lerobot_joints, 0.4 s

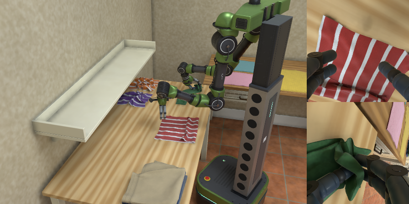R joints -16 20 67 -10 -99 138, 490 -201 40, -44 -70 -57, -30 -48 82, 0, tips 0 -11 143, 12 3 147, -12 4 147. L joints 47 -3 118 43 -111 104, 365 427 131, 0 1 -100, 70 -71 -1, 60, tips 0 39 145, 12 -38 147, -12 -38 147. Torso joints 678. Base. Camera -659 1669 1182, 57 -64 -51, -76 -65 -2
{"right_j1.pos": -16.1, "right_j2.pos": 20.3, "right_j3.pos": 66.7, "right_j4.pos": -10.2, "right_j5.pos": -98.6, "right_j6.pos": 137.6, "right_grip.pos": 0, "right_thumb_x.pos": 0.0, "right_thumb_y.pos": -11.3, "right_thumb_z.pos": 142.8, "right_index_x.pos": 11.5, "right_index_y.pos": 3.4, "right_index_z.pos": 146.5, "right_middle_x.pos": -11.5, "right_middle_y.pos": 4.0, "right_middle_z.pos": 146.9, "left_j1.pos": 47.5, "left_j2.pos": -2.7, "left_j3.pos": 117.9, "left_j4.pos": 43.1, "left_j5.pos": -110.8, "left_j6.pos": 104.5, "left_grip.pos": 47, "left_thumb_x.pos": 0.0, "left_thumb_y.pos": 38.7, "left_thumb_z.pos": 145.1, "left_index_x.pos": 11.5, "left_index_y.pos": -38.2, "left_index_z.pos": 146.5, "left_middle_x.pos": -11.5, "left_middle_y.pos": -38.4, "left_middle_z.pos": 146.7, "t1.pos": 678.0, "forward.pos": 0.0, "left.pos": 0.0, "turn_left.pos": 0.0}

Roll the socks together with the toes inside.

{"right_j1.pos": -19.2, "right_j2.pos": 28.1, "right_j3.pos": 49.6, "right_j4.pos": -17.0, "right_j5.pos": -99.4, "right_j6.pos": 141.2, "right_grip.pos": 0, "right_thumb_x.pos": 0.0, "right_thumb_y.pos": 8.6, "right_thumb_z.pos": 132.8, "right_index_x.pos": 11.5, "right_index_y.pos": -15.4, "right_index_z.pos": 135.7, "right_middle_x.pos": -11.5, "right_middle_y.pos": -16.1, "right_middle_z.pos": 135.6, "left_j1.pos": 47.5, "left_j2.pos": -2.7, "left_j3.pos": 118.0, "left_j4.pos": 43.1, "left_j5.pos": -110.9, "left_j6.pos": 104.4, "left_grip.pos": 48, "left_thumb_x.pos": 0.0, "left_thumb_y.pos": 38.6, "left_thumb_z.pos": 145.1, "left_index_x.pos": 11.5, "left_index_y.pos": -38.8, "left_index_z.pos": 146.5, "left_middle_x.pos": -11.5, "left_middle_y.pos": -38.2, "left_middle_z.pos": 147.4, "t1.pos": 678.0, "forward.pos": 0.1, "left.pos": -0.1, "turn_left.pos": 0.0}
